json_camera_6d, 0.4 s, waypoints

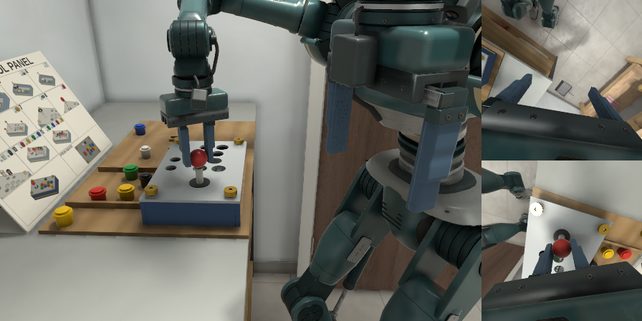R -80 -6 684, 1 91 42, -90 20 -40, 33. L 121 3 336, 1 91 42, 32 39 -86, 110. Base. Camera 401, -1 -91 -42
{"right": {"position": [-0.080, -0.006, 0.684], "rotation": [0.441, 0.372, -0.817, -0.898, 0.195, -0.395], "gripper": 0.033}, "left": {"position": [0.121, 0.003, 0.336], "rotation": [0.946, -0.147, 0.289, 0.324, 0.394, -0.860], "gripper": 0.110}, "base": [0.000, 0.000, 0.000]}

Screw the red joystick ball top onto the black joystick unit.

{"right": {"position": [-0.079, -0.005, 0.683], "rotation": [-0.396, 0.394, -0.830, -0.918, -0.150, 0.367], "gripper": 0.026}, "left": {"position": [0.121, 0.003, 0.335], "rotation": [0.946, -0.147, 0.290, 0.325, 0.395, -0.860], "gripper": 0.110}, "base": [0.000, 0.000, 0.000]}
